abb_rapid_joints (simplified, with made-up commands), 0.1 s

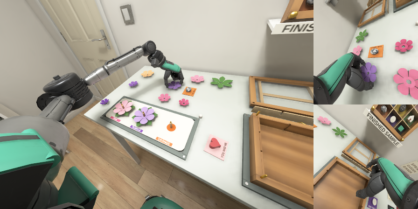R joints 126 73 -83 130 -101 86 -122, 481 -216 970, 0 0 -100, 100 -1 0, 57, tips 15 -2 124, 15 96 125, 6 43 74, -10 40 66, -22 39 59. L joints 97 54 -76 78 104 -64 -36, 646 250 836, 0 -1 -100, -58 81 -1, 37, tips 15 -11 125, 15 -81 125, 6 -43 74, -10 -40 66, -22 -39 60. Torso joints 128. Base. Head 31 30. Camera 202 47 1164, 57 45 -69, 50 -86 -15
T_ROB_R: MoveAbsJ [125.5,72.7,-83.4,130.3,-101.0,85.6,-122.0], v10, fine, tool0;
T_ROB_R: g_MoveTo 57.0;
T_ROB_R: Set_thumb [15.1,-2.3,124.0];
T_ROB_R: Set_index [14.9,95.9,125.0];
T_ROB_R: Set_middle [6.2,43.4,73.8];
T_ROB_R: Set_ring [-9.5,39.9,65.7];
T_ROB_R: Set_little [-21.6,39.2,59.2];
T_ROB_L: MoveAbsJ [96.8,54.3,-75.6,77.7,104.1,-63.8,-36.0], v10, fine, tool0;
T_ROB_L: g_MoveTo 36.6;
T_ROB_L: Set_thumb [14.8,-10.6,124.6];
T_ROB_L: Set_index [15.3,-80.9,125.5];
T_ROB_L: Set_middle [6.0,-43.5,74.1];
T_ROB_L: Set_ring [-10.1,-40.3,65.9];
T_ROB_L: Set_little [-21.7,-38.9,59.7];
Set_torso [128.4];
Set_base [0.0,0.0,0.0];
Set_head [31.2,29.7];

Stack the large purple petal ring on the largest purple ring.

T_ROB_R: g_MoveTo 57.3;
T_ROB_R: Set_thumb [15.2,-2.9,124.0];
T_ROB_R: Set_index [15.0,96.1,125.0];
T_ROB_R: Set_middle [6.2,43.4,74.0];
T_ROB_R: Set_ring [-9.6,39.8,65.7];
T_ROB_R: Set_little [-21.3,39.3,58.4];
T_ROB_L: g_MoveTo 36.4;
T_ROB_L: Set_thumb [15.3,-9.9,124.6];
T_ROB_L: Set_index [15.3,-79.6,125.5];
T_ROB_L: Set_middle [6.0,-43.4,73.5];
T_ROB_L: Set_ring [-9.9,-40.3,65.2];
T_ROB_L: Set_little [-21.5,-38.9,59.8];
